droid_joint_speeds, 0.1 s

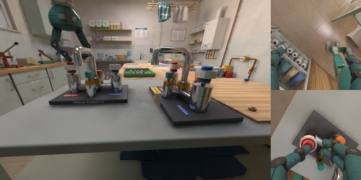R joints 123 55 -96 75 -69 85 -43, 585 -178 1006, 1 -2 -100, -7 -100 2, 22, tips 0 -18 144, 12 21 147, -12 20 147. L joints 99 117 -49 124 -56 105 -51, 300 381 1116, 0 0 -100, 0 -100 0, 126, tips 0 75 145, 12 -74 147, -12 -74 147. Torso joints 435. Base. Head -46 20. Camera 167 -66 1013, 65 -68 -34, -72 -70 0

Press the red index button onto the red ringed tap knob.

[-0.02, 0.01, 0.00, 0.01, -0.01, -0.02, 0.00, 0.79, 0.000, 0.000, 0.000, 0.000, 0.000, 0.000, 0.000, 0.000, 0.000, 0.00, -0.01, 0.01, -0.01, 0.00, 0.01, 0.01, 0.00, 0.000, 0.000, 0.000, 0.000, 0.000, 0.000, 0.000, 0.000, 0.000, -0.001, 0.000, 0.000, 0.00, 0.00, 0.00]
